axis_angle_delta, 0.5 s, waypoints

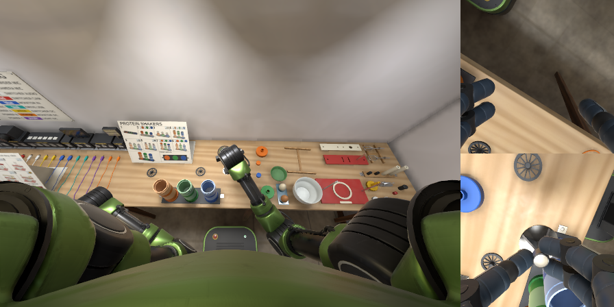R 437 18 250, -1 -1 -100, -94 -35 1, 6, tips 0 -12 146, 12 10 146, -12 12 147. L 191 521 213, 0 0 -100, -48 88 0, 76, tips 0 47 146, 12 -46 147, -12 -46 147. Base. Camera 99 1 968, 51 0 -86, 0 -100 0

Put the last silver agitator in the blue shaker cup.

right position: -7.6 9.9 -0.9; rotation: 0.04 0.03 1.00 12.7; gripper: 0.0; thumb: 0.0 0.4 -0.1; index: 0.0 -0.1 0.0; middle: 0.0 -0.6 -0.2
left position: 0.0 0.0 0.0; gripper: 7.6; thumb: 0.0 0.0 0.0; index: 0.0 0.0 0.0; middle: 0.0 0.0 0.0
base: 0.0 0.0 0.0
